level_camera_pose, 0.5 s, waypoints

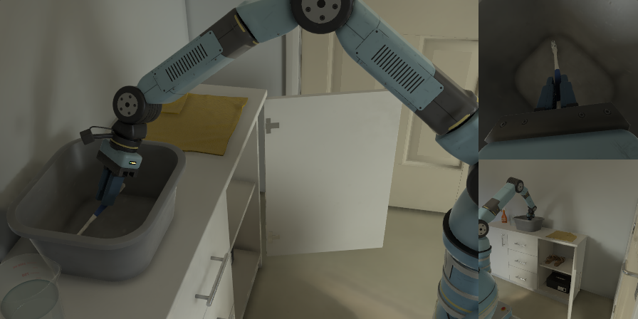R -334 819 1019, -40 85 -35, -65 0 76, 14. Camera 1292, -3 58 81, 100 4 0
R417705505460585465435500576014

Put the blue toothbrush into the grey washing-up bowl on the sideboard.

R416716504460585466435500576000
